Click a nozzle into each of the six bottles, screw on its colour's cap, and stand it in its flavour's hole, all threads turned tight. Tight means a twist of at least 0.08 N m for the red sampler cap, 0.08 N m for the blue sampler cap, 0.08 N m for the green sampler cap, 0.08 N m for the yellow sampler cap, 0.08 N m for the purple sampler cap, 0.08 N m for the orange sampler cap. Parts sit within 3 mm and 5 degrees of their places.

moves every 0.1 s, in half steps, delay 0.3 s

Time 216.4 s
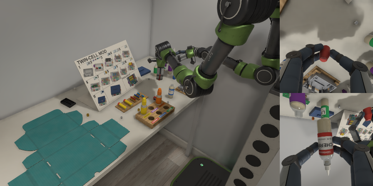C534 R557640567408535519482506402025t500477645i512520646m488518646e662619474 L532662537499600503508497600012t500514643i512485646m488484646e563616437

R503468524513542515500 L510436529507500502500
R501470540518558516500 L516414542511500503500
R501474558523574522500 L520388558517498504500
R499482574527588527500 L527370572520498504500t500485494m500516493
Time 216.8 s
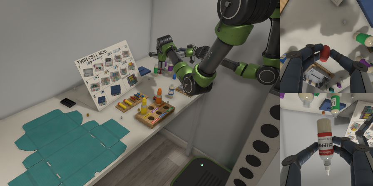C534 R557635570412529538463510408025t500477645i512520646m488518646e664619475 L533653541498600507508494599012t500514643i512485646m488484646e562615440

R499494582531594528500 L534364582522498504500
R497512581530590527500 L545368591527498503500
R498526575527582524500 L554378599530498503500
R500532562520564519500 L570398607537500502500
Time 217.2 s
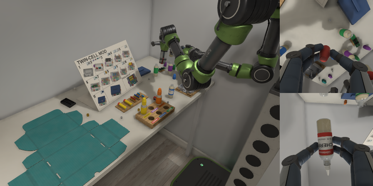C534 R557633580431515571430513429025t500477645i512520646m488518646e659620482 L536637550496599515507486599012t500514643i512485646m488485646e562613446

R500530548515548513500 L581422613538500501500
R503520530 L588456609540502499500
L586484598537502499500
L567508577530502497500
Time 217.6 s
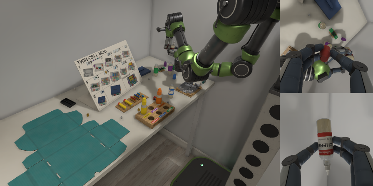C534 R557636593465497594407509465025t500477645i512520646m488518646e638620494 L544619567494595530507470595012t500515643i512486646m488485646e563608455

L547522555521502497500
L524520532
hold
L504504504503500500500
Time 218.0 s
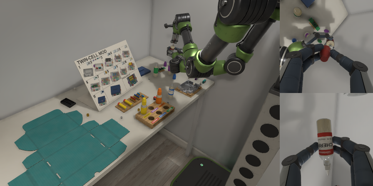C534 R558638596473494596404508474025t500477645i512520646m488518646e630618499 L557616582495588546507454588012t500515643i512486646m488485646e567605460

hold
hold
hold
hold
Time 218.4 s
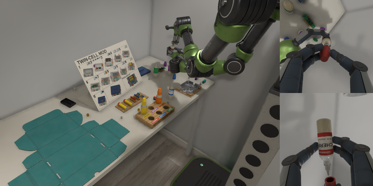C534 R558639596473494596404508474025t500477645i512520646m488518646e629618499 L559618585496587550507451587012t500515643i512486646m488485646e568605461

hold
hold
R499496496
hold
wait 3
